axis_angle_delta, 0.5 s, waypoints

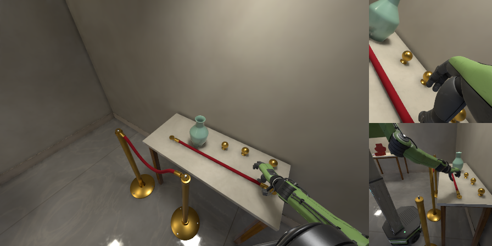R 396 -529 885, 31 -10 -95, 91 -27 32, 48, tips 14 15 124, 24 78 125, 6 78 125, -10 40 66. Base. Camera 130 -24 1628, 71 -21 -67, -28 -96 0

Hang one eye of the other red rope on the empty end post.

position: -2.8 -5.5 -6.0; rotation: 0.07 0.36 -0.93 36.3; gripper: 4.8; thumb: 0.0 -0.1 0.0; index: 0.0 0.0 0.0; middle: 0.0 0.0 0.0; ring: 0.0 0.0 0.0
base: 0.0 0.0 0.0
